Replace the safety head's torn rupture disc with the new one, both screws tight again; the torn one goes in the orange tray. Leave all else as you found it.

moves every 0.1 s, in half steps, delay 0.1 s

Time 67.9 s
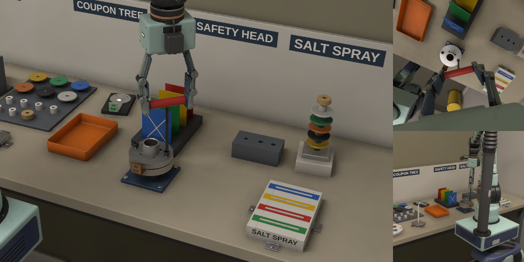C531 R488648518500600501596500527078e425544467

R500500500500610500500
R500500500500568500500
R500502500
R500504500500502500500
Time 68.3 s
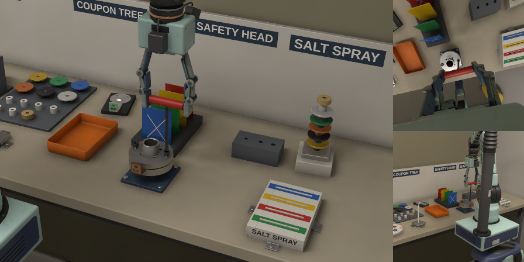C531 R488648518501600500593500464078e424544468

R500506500500500500500
R500508500
R500510500
hold
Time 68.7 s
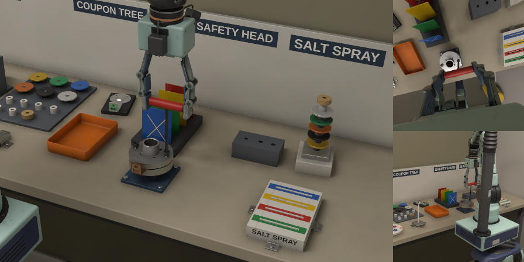C531 R488649518500600500593500464078e424544469

hold
R500502500500452500500
R500502500500402500500
R500502500501384498500
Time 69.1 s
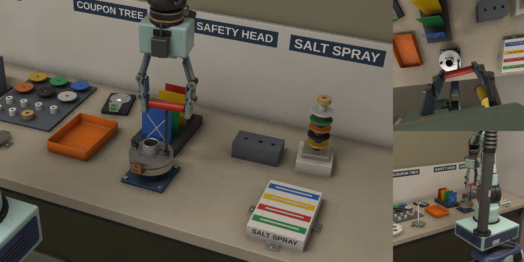C531 R488650518500600500600500499078e425545469

R500502500499382497500
R500502500498382499500
R503502499498380499500
R503502499500382500500
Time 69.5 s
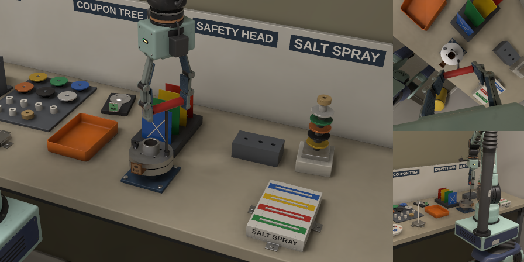C531 R488650518500600500564500577078e425545468

R502502501501382498500
R500502500499384497500
R500502500499380497500
R502502501500382500500
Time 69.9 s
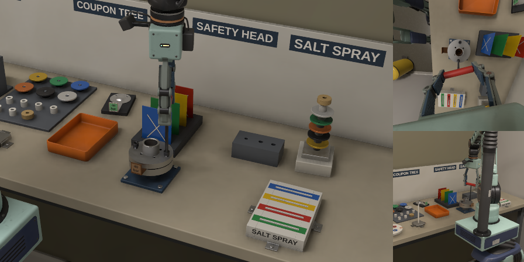C531 R488650518500600500480500598078e426545467

R502502501500382500500
R500502500499384497500
R500502500499382497500
R500502500498380499500e509500489
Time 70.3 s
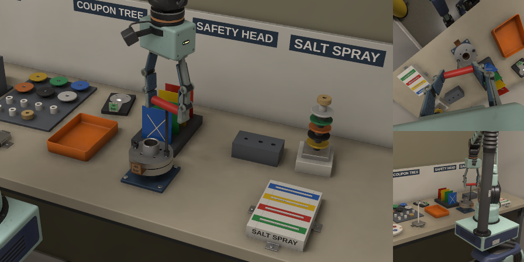C531 R488650518500600500411500546078e427545466

R502502501500382500500
R503502499500382500500
R500502500499384497500
R500502500499384497500
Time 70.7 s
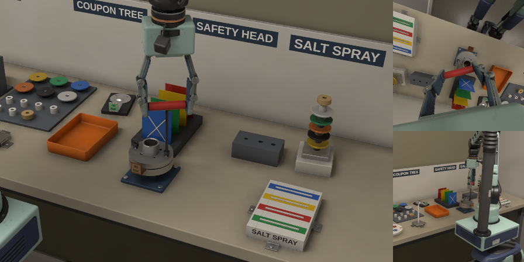C531 R488650518499600499409499459078e429545464

R502502501499384497500
R502502501501382498500
R502500501501382498500
R502502501501384498500
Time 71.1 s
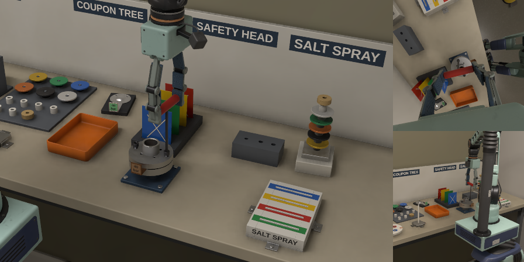C531 R488650518500600499474499403078e430545463

R502500501501392498500
R502498501501434498500
R500494500501484498500
R500488500
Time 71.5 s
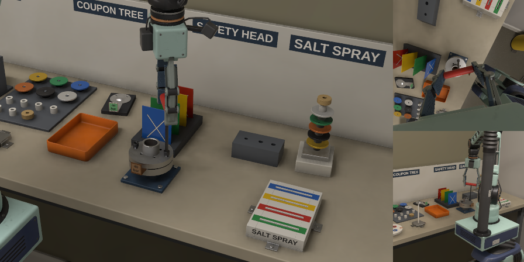C531 R488650518500600499524499403078e430545462

R500486500501510498500
R500492500500550500500
R500498500502594501500
R499502502502612501500
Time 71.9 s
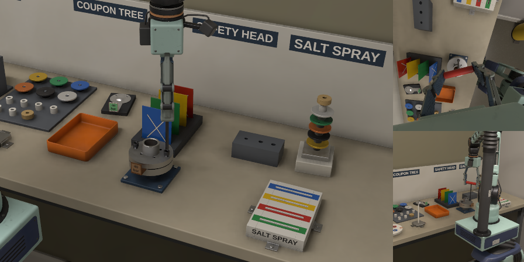C531 R488647518501600500497500400078e429544462

R500500500499616502500
R500500500499618502500
R500500500500618500500
R500500500500616500500
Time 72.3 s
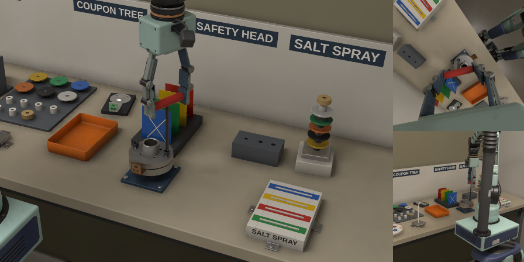C531 R488648518500600499421500438078e428544463

R500500500502616501500
R500500500502618501500
R498500499500616500500
R500500500500618500500
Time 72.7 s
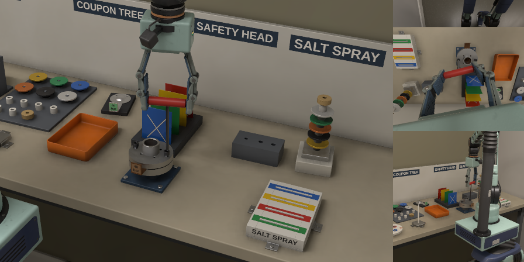C531 R488648518500600500402500521078e427544465

R500500500502618501500
R500500500502616501500
R500500500502616501500
R500500500502618501500
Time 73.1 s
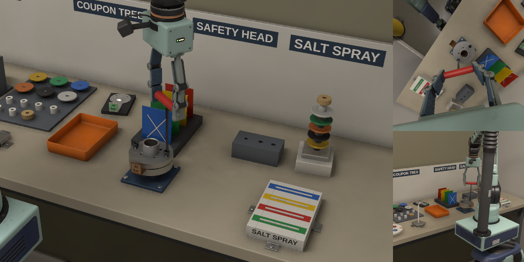C531 R488648518500600500465500594078e426544466

R500498500500616500500
R500498500499616502500e501500498
R500500500502618501500
R501500498502618501500
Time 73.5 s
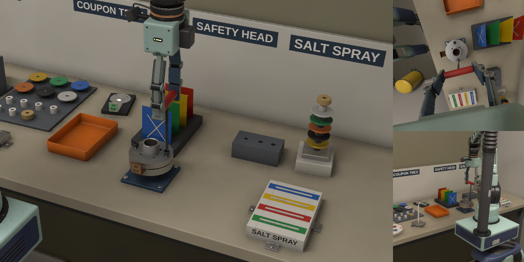C531 R488648518500600500550500586078e425544466

R499500502502618501500
R499500502500616500500
R500500500500618500500
R500498500500618500500
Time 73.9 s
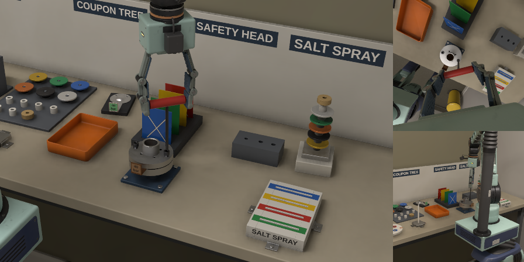C531 R488648518500600501599499516078e424544467

R500500500502610501500
R500502500500568500500
R500502500500524500500
R500504500500504500500
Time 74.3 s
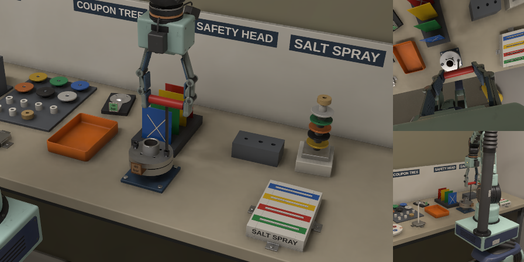C531 R488648518501600500593499464078e424544468

R500506500
R500508500
R500508500
R500508500
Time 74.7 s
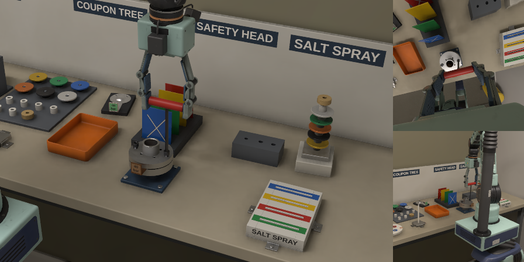C531 R488649518501600500593500464078e424544468

hold
hold
R502502501500452500500
R502502501500404500500
R502502501500388500500
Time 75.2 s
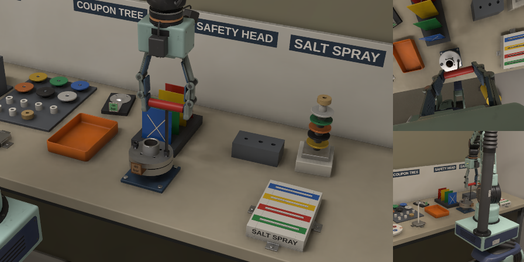C531 R488650518500600500599500488078e425544468

R500502500499384497500
R500502500499382497500
R502502501501384498500
R502502501500382500500
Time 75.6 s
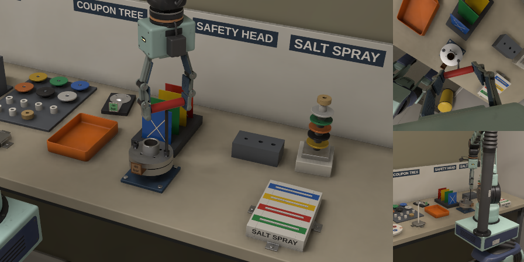C531 R488650518500600501580500559078e425544467

R502502501499384497500
R502502501499386497500
R502502501501384498500
R502502501500384500500
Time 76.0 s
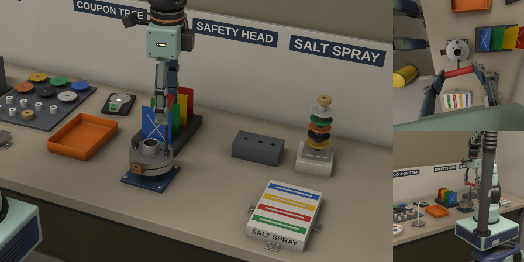C531 R488650518500600500506500600078e426545467

R502502501500384500500
R500502500499384497500
R500502500501384498500e507500488
R500502500501384498500
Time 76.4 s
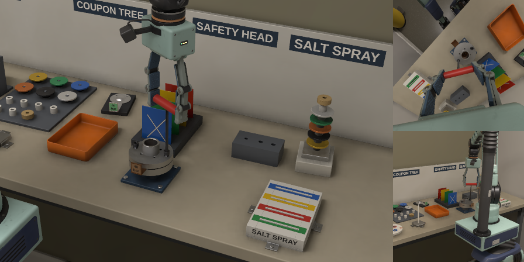C531 R488650518500600500419500559078e428545465

R502502501498386499500
R502502501499384497500
R502502501499382497500
R502502501501382498500
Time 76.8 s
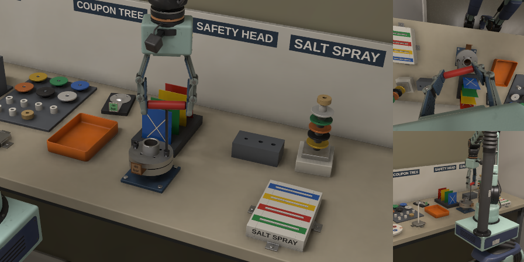C531 R488649518499600499401499487078e429545464

R502502501499384497500
R502502501499386497500
R502502501501394498500
R502502501501434498500
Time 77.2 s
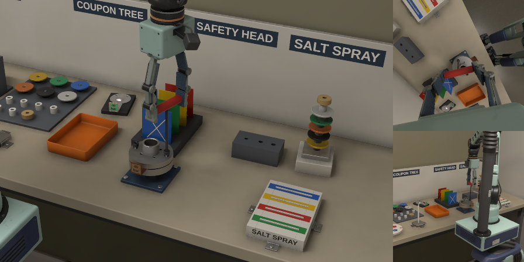C531 R488649518500600499447499415078e430545463

R502502501501476498500
hold
hold
R502498501
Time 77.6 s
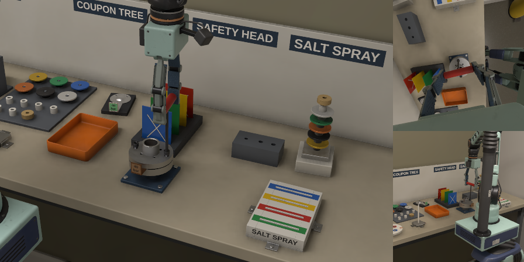C531 R488649518500600499475499403078e430545463

R502494501
R500482500501502498500
R504472500501506498500
R514464504500522500500
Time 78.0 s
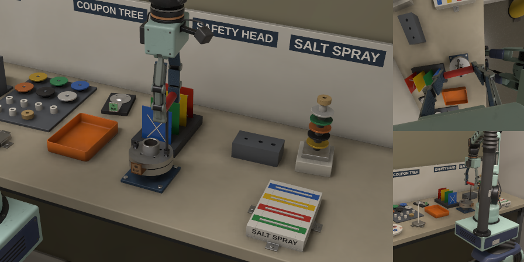C531 R488648518500600499474500403078e429545462

R529460510499542502500
R553466525500564500500
R573480542500582500500
R589502557502592501500
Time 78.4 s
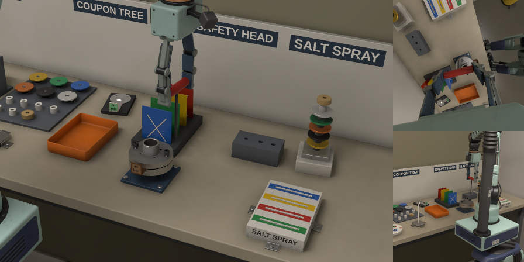C531 R495640521501600499446500416078e432546464

R599522568502596501500
R599538572501596498500
R595546572501596498500
R586544566501588498500
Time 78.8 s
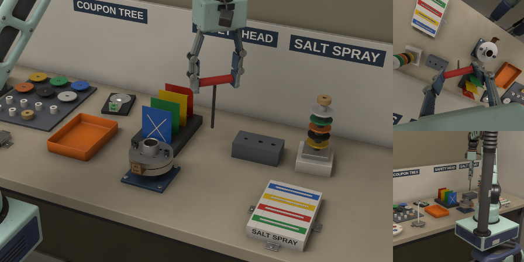C531 R515643534499600499404499471078e451558478

R574538555502574497500
R553526539502554497500
R530516523501530498500
R513506510501514498500
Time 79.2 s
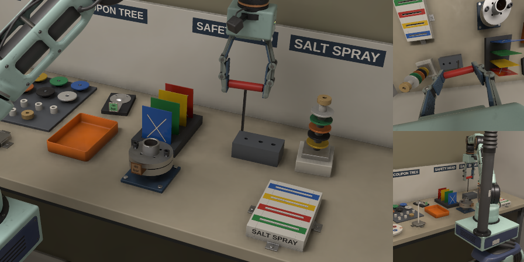C531 R531651547499600499404499526078e463575492

hold
R500498500
hold
hold
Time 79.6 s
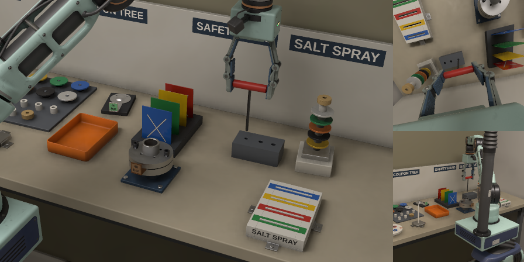C531 R533652548500600500405500532078e464577493

hold
R500504500
R500508500
R500514500
R500518500500502500500
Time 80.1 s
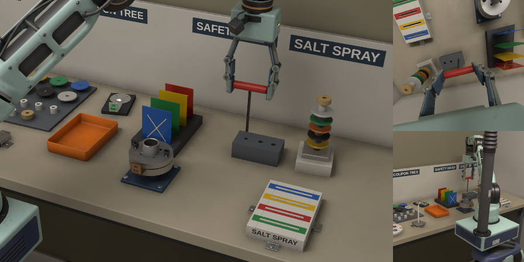C531 R533653548500600500405500532078e464577493

R502518501
R502518501
R500514500
R498512499
